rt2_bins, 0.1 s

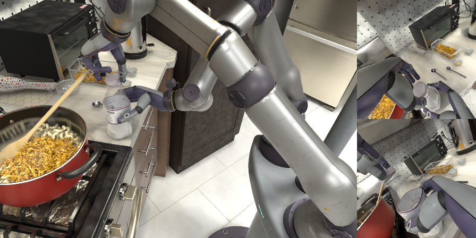R 591 -100 88, 82 46 -35, 49 -87 1, 70, tips 16 9 137, 27 96 138, 6 95 138, -16 94 133. L 596 -100 210, -13 -12 -98, -94 34 8, 50, tips 17 -18 137, 26 -85 138, 5 -85 138, -11 -31 88. Camera 432 521 579, -3 -77 -64, -100 0 6

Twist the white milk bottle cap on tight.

0 128 128 128 128 128 128 91 128 128 128 128 128 128 128 128 128 128 128 128 128 128 128 128 128 128 133 128 128 128 128 128 128 128 128 128 128 128 128
